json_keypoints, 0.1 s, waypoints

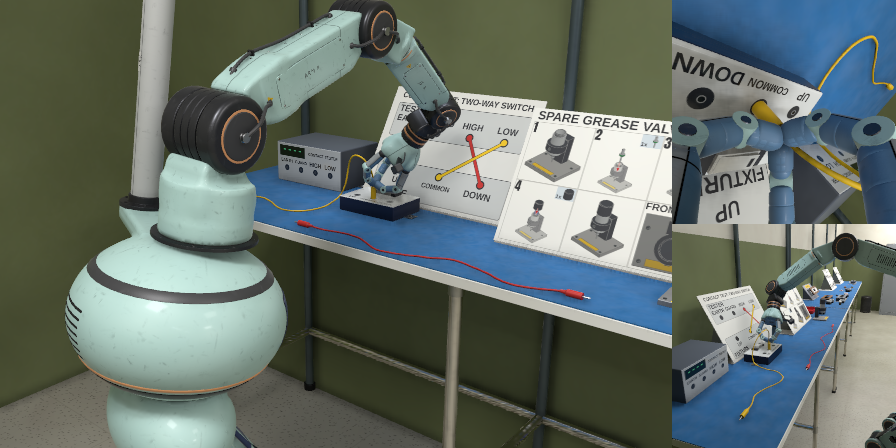R 463 417 70, -37 52 -77, -34 70 63, 1, tips 0 -9 131, 7 2 133, -9 2 133. Base. Camera -330 -1081 513, 40 86 -30, 91 -42 0
{"arm": {"points": [506.9, 354.9, 162.6, 466.7, 410.0, 63.3, 459.5, 424.8, 76.7], "thumb": [0.0, -8.9, 131.0], "index": [7.5, 1.6, 133.4], "middle": [-9.0, 2.4, 132.8]}, "base": [0.0, 0.0, 0.000]}

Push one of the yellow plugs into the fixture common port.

{"arm": {"points": [507.5, 354.3, 165.2, 467.1, 409.9, 66.2, 460.3, 423.8, 78.8], "thumb": [0.0, -13.0, 131.1], "index": [6.4, 3.4, 130.4], "middle": [-7.7, 4.9, 129.8]}, "base": [0.8, 0.5, 0.000]}
